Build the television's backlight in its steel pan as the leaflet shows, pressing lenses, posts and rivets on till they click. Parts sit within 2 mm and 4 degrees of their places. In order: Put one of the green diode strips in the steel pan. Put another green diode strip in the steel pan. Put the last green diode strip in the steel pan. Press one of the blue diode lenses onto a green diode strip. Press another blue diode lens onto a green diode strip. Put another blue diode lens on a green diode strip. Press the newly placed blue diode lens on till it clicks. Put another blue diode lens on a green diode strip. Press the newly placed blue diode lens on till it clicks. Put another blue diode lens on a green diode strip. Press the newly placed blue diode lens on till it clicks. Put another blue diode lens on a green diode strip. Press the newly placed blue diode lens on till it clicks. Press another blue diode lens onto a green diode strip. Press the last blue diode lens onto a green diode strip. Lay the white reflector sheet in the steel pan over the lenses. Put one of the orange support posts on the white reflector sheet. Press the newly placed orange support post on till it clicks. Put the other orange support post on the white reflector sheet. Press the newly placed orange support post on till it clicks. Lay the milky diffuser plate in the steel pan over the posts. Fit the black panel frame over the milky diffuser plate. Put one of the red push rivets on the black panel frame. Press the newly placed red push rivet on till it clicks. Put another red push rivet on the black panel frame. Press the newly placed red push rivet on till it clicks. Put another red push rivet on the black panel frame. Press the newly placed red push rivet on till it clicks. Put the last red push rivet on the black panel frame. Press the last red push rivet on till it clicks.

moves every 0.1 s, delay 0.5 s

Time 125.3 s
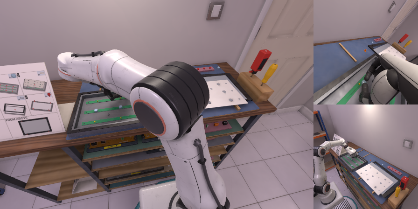C546 R452626385498599511585496553002t525549655i526581657m509564589r485561580l469559573e505540290 E489546

R498508504
R500506501
R501504499
hold
R501501499
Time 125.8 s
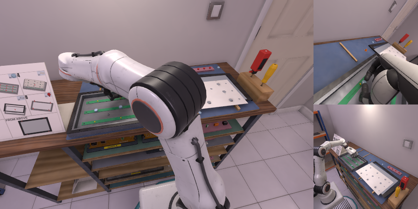C546 R451627386498599510585496553001t525549655i526581657m509563593r485560583l469558575e504540291 E489546

Ri501497498m500500501r500500501l501499501
hold
hold
Rt500501499i500499499
Rt500501500i499500500m500500499r500500499l500501499
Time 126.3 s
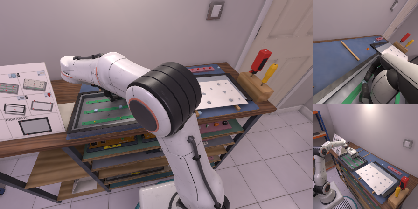C546 R451630387498599510585496553001t525549655i526581657m509563594r486559583l469558575e502541292 E489546

Rt500499500i500501500
Rt500498500i500502500
Rt500496500i500504500m500500501r500500501l500499501
Rt500496500i499506500m500500503r500498504l501498504
Rt500498500m500499508r500497505l501498505
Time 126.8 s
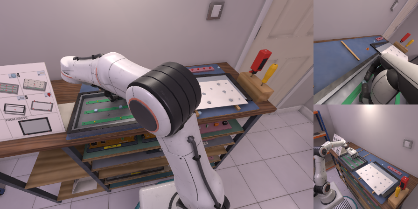C546 R451631387498599510585496553001t525549655i526581657m509563595r486559584l469557576e502541292 E489546

Rm499500508r500497505l501499506
Rm499499507r500499504l501500505
Rm500500503r500500503l501500503
R501498500499500500500m500500503r500500502l501500502
R501496500498500499500r500501502
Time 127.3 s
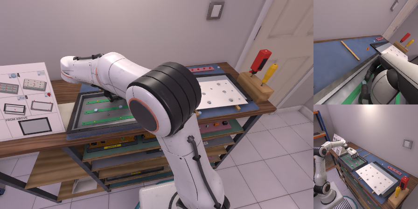C546 R451631387498599510585496553008t524545655i525587657m509563596r486558586l469556578e502541292 E489546

R499495499497500498500r500501502l500500501
R496495497496500497500
R493496495496500497500
R489498493496500498500
R490501493497500499500
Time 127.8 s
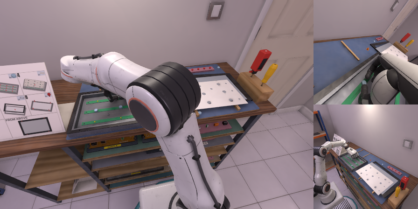C546 R451630387499600509585496553009t524545655i525589657m509562605r486556592l470556584e502541292 E489546

R495505497
R500506499
R502507499500500500500i500499500
R502509499
R501511499
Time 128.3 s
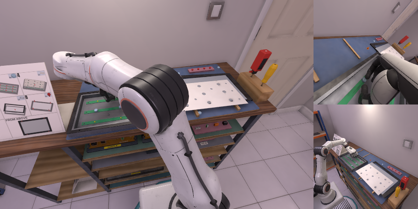C546 R447629384503600502585496553009t524545655i525589657m509562605r486557593l470556585e498544295 E489546

R500511499i499501503
Ri499502504
R500508498
R500505498i499503505
R500501499i499503505
